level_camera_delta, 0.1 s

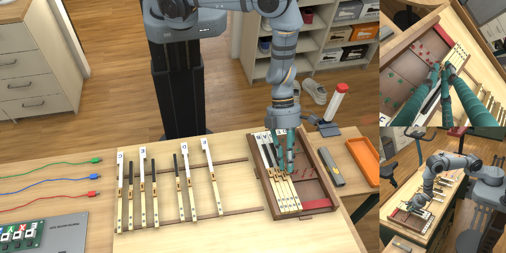R 263 800 476, 10 80 -59, 9 -60 -79, 20. Camera 893, -5 77 63, 100 7 0

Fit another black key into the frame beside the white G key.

R498496500500500500511
